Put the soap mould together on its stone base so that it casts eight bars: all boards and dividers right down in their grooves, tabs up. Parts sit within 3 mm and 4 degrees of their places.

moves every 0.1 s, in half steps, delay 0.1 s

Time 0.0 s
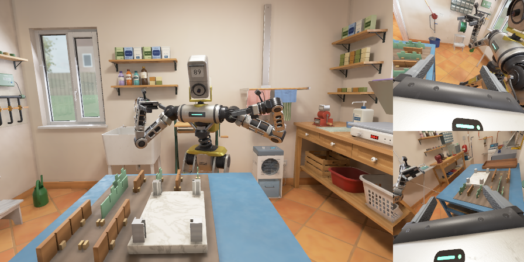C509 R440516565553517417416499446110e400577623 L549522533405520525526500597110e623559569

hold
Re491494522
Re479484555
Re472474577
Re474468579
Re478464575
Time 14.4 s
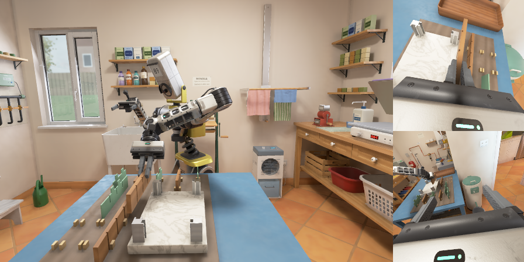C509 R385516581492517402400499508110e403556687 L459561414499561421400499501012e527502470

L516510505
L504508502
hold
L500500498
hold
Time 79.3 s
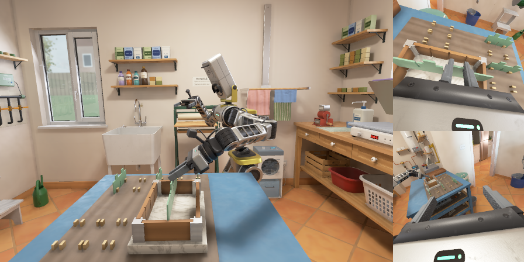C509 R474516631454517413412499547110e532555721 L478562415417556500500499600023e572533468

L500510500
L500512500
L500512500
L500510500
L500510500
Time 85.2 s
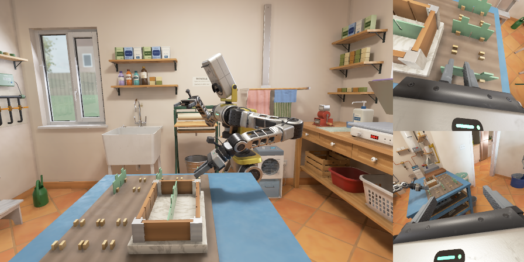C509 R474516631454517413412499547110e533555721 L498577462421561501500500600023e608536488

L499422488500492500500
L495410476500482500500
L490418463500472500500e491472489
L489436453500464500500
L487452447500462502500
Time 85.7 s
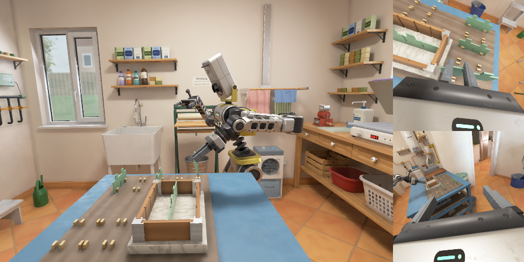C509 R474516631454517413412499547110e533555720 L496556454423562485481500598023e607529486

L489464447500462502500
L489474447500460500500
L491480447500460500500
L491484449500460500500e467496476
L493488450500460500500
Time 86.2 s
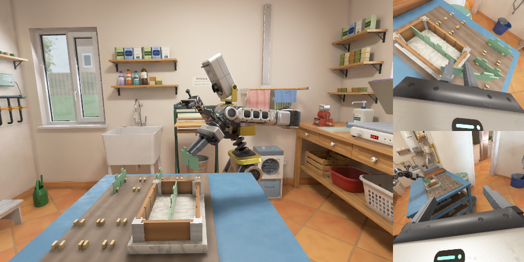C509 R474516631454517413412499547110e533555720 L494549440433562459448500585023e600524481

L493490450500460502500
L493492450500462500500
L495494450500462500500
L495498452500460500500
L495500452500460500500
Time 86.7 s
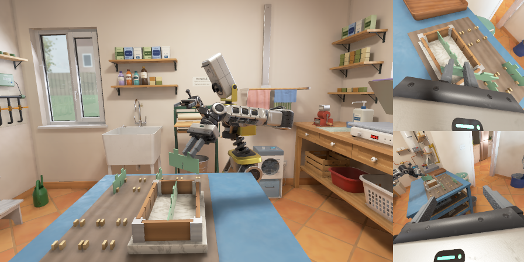C509 R474516631454517413412499547110e533555720 L492548426452562438420500561023e589524474

L495502452500462500500
L495502452500462500500
L495504454500462500500
L497506454500460500500
L497506454498460500500
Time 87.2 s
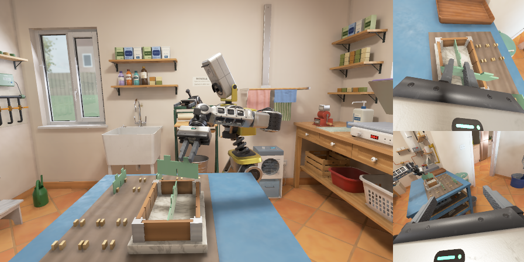C509 R474516631454517413412499547110e533555720 L491549413478562425404499528023e573525469

L495510454498462500500
L496516458500464498500
L498532470500474500500
L499542484500486500500
L500534494500494500500
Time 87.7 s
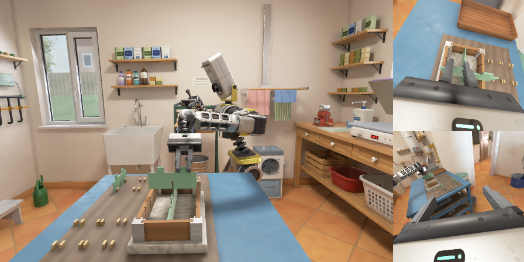C509 R474516631454517413412499547110e533555720 L490555404499562421400500501023e560528467

L500518498
L500508500
hold
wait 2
L500500500
L500502500498500500500
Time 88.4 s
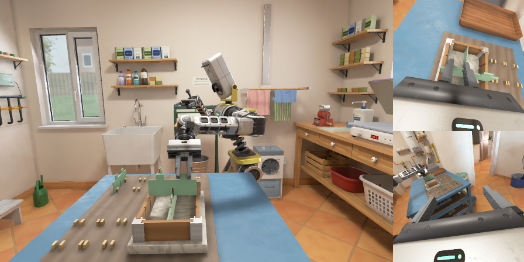C509 R474516631454517413412499547110e533555720 L490558404500562421400500500023e559528467

L500506500
L500510500
L500510500
L500510500
L500510500
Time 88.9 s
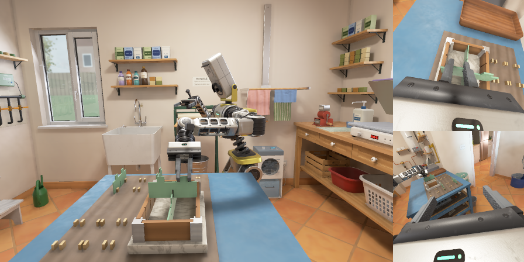C509 R474516631454517413412499547110e533555720 L490560404500561421400500500023e559528467

L500512500
L500512500
L500510500
L500510502
L500510502
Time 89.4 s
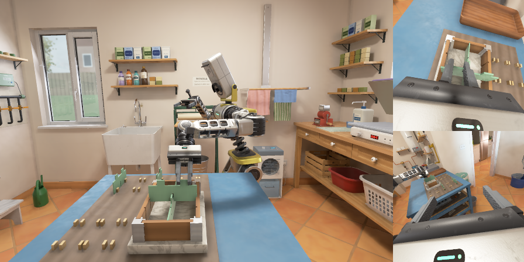C509 R474516631454517413412499547110e533555720 L490563404500561421400500500023e560529467

L500512500
L500512500
L500510500
L500510500
L500510500
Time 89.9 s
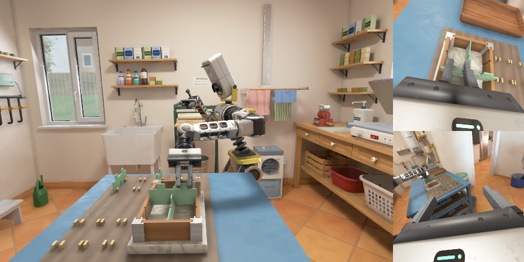C509 R474516631454517413412499547110e533555720 L490566404500561421400500500023e559529467

L500510500
L500510500
L500512500
L500512500
L500510500
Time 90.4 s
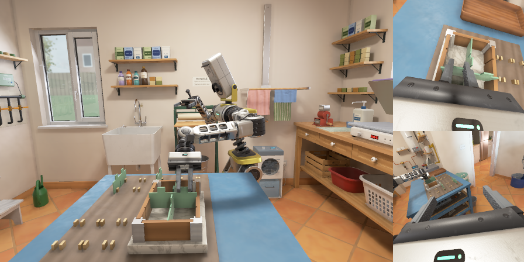C509 R474516631454517413412499547110e533555720 L490569404500561421400500500023e559529467

L500510500
L500512500
L500512500
L500510500
L500506500
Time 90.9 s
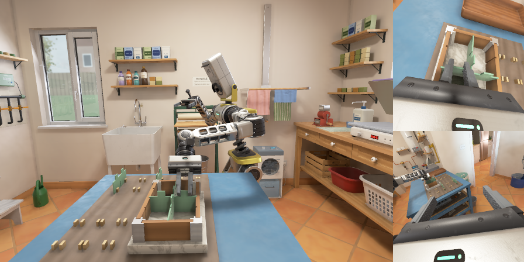C509 R474516631454517413412499547110e533555720 L490572404500561421400500500023e559529467

hold
L500504500
hold
hold
L500500500
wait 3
L500500500500500500515
hold
hold
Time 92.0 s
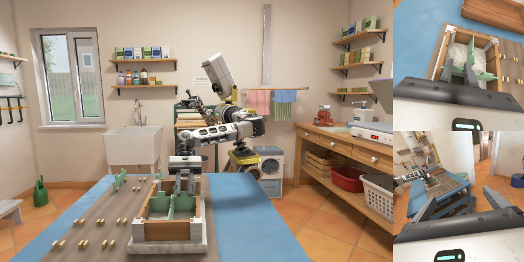C509 R474516631454517413412499547110e533555720 L490572404500561421400500500038e559529467

hold
L500492500
L498468504
L491454520
L473466551
L455486580498500500500
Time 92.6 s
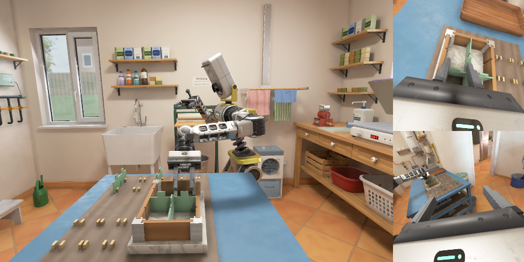C509 R474516631454517413412499547110e533555720 L489565407500561421400500500038e558529467

L447498591
L449506593
L449512593
L449514593498500500500
L449516593
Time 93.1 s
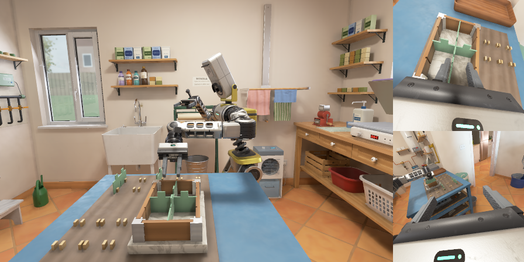C509 R474516631454517413412499547110e533555720 L475566432499560420400500501038e545534468

L451516591
L451518589e431512520
L455516584498500500500e433502522
L460514572e439494523
L471512554500500498488e453494519
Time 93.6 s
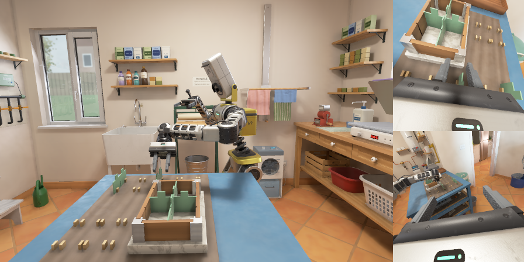C509 R474516631454517413412499547110e533555720 L462570455499559419400499501038e528536473

L482506531e471492512
L491504514500500500500e488492505
L498502504e498490500
L500500502e498490500
hold
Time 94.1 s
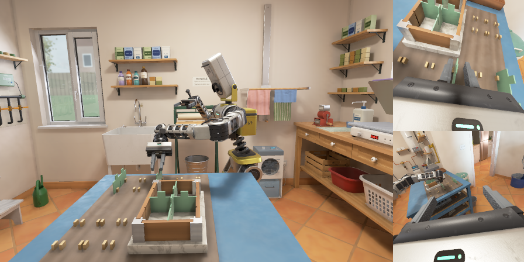C509 R474516631454517413412499547110e533555720 L458572462500558419400500501026e523534475

hold
hold
L498514492
L499526486e504498498
L501530488e500498500
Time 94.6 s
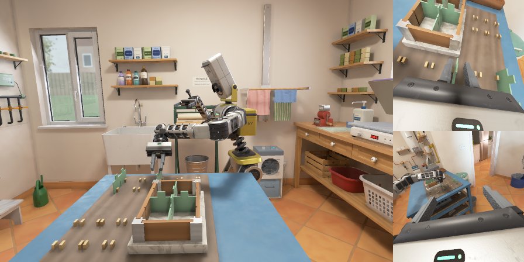C509 R474516631454517413412499547110e533555720 L458574461500559419400500501026e523534475

L500526496
L500522500
L500516500
hold
L500502500
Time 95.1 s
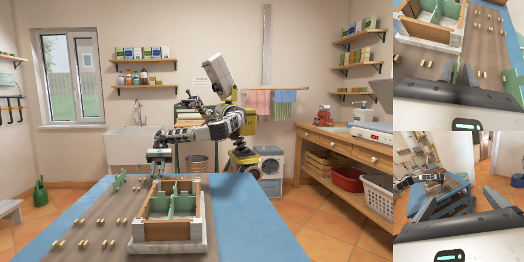C509 R474516631454517413412499547110e533555720 L458579460500559419400500501026e523535475

L500500500500500500474
hold
L500502500
hold
hold
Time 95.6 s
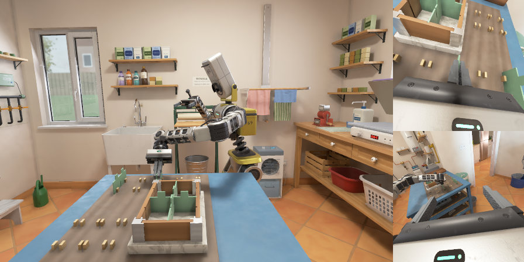C509 R474516631454517413412499547110e533555720 L458579459500558419400500501003e523535475

hold
L500478500
L500452500
L500426492500506500500
L503414484500516500500
L505422476500526500500
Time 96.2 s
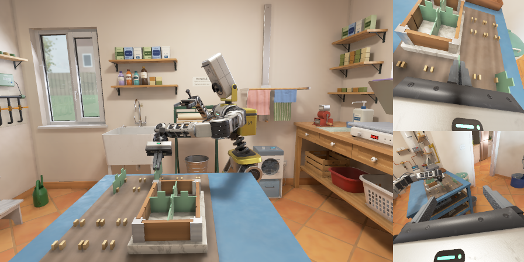C509 R474516631454517413412499547110e533555720 L458566458495559419400500506003e527530473

L506438470500532500500
L506456466500536500500
L506468466500536500500
L506478466500536502500
L506482468500536502500
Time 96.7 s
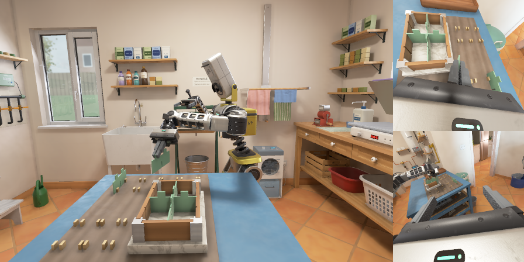C509 R474516631454517413412499547110e533555720 L460554449470559425407500537003e545527468

L508488470500538500500
L508490470500538500500
L508494468500536500500
L508496470500536500500
L508498470500536500500
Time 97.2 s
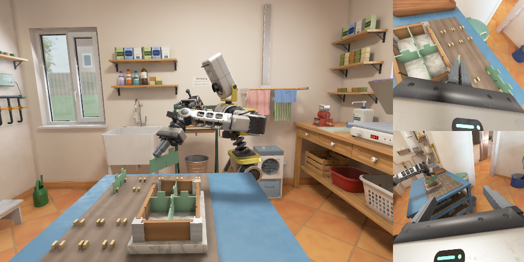C509 R474516631454517413412499547110e533555720 L462552441446559440425500567003e563528467

L508498470500536500500
L510502470500536500500
L510504472500538500500e538506504
L510504472500538500500e528508506
L510504472500536500500e520504505
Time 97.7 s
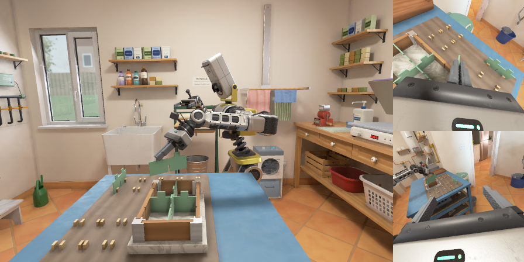C509 R474516631454517413412499547110e533555720 L464552433429559462452500588003e574529469

L512508473500536500500e512502505
L512510473500536500500e504502500
L512510473500538500500e494504500
L512512473500538500500
L511518475500536500500
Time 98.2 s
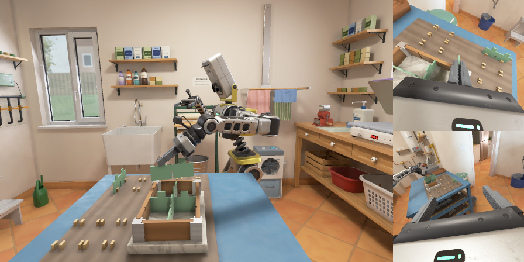C509 R474516631454517413412499547110e533555720 L468555426420559488484499599003e573529469

L511520479498534500500
L507514486498522500500
L502510496
L500508500
hold
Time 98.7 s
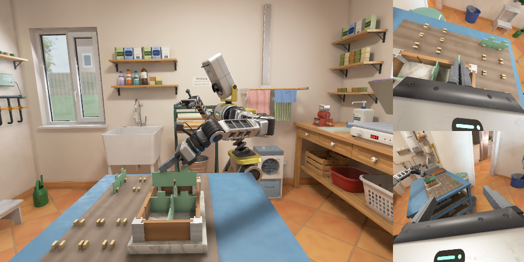C509 R474516631454517413412499547110e533555720 L469559423419559500500500600003e569529468

hold
hold
L500500502500502502500
L500504502
L502508500
L500510500
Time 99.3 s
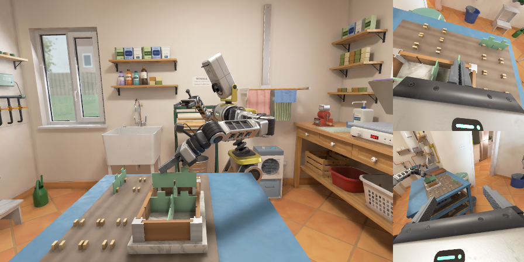C509 R474516631454517413412499547110e533555720 L469559423419558501501500600003e570529468

L500510500
L500510500
L500510500
L500510500
L500510500
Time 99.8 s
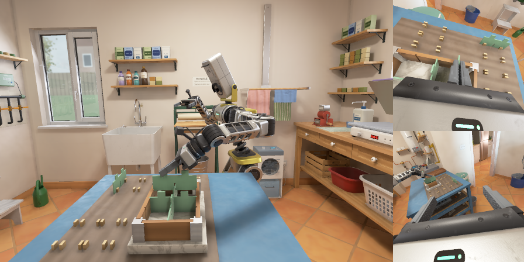C509 R474516631454517413412499547110e533555720 L469562423419558501501500600003e570529468

L500512500
L500512500
L500512500
L500510500
L500510500
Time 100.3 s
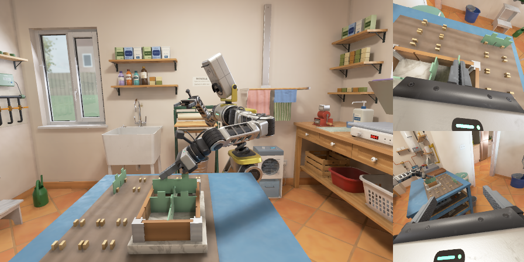C509 R474516631454517413412499547110e533555720 L469565423419558501501500600003e570529468

L500510500
L500510500
L500510500
L500512500
L500512500
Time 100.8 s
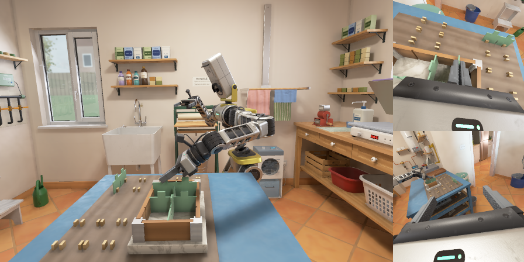C509 R474516631454517413412499547110e533555720 L469568423419558501501500600003e569530468

L500510500
L500510500
L500512500
L500512500
L500510500
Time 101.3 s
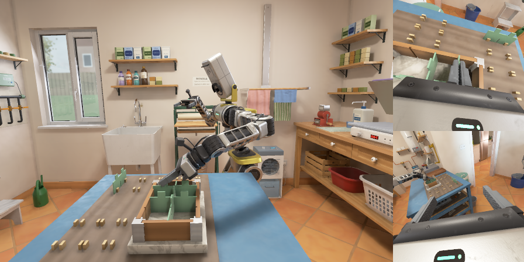C509 R474516631454517413412499547110e533555720 L469571423419558501501500600003e569530468

L500510500
L500510500
L500508500
hold
hold
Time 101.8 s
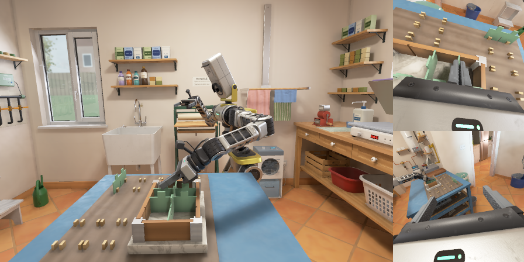C509 R474516631454517413412499547110e533555720 L469573422419558501501500600003e568530468

L500500500
hold
hold
hold
L500502500500500500523
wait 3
L500496500
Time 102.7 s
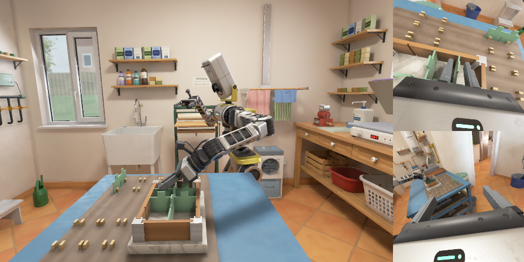C509 R474516631454517413412499547110e533555720 L469573422419558501501500600026e569530468

L500478500
L498454504500500500512
L471454522
L437470545
L416490561500500498500
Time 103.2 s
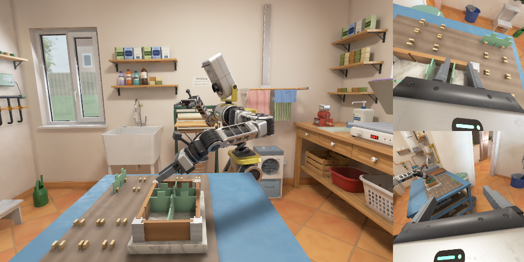C509 R474516631454517413412499547110e533555720 L463565427419559501501500600038e567529467

L412500567500500498500
L410506567500500498500
L410510567
L412512565500500498500
L412516565
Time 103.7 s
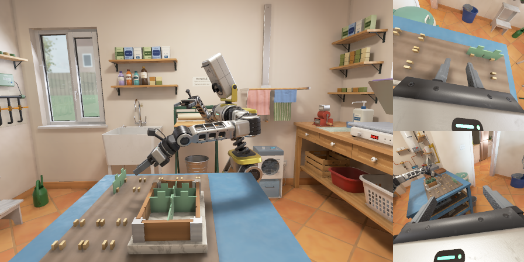C509 R474516631454517413412499547110e533555720 L439567445420560501501500600038e551529467

Re500502500 L414516563e425494510
L416516561498500498500
L427512554
L439514547
L460508530
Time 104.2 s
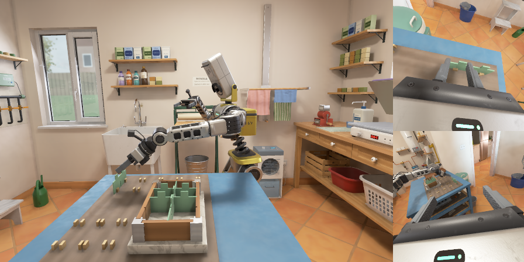C509 R474516631454517413412499547110e533555720 L418571460421561501501500600038e532528471

L479504517
L492502506
hold
hold
hold
L494512500
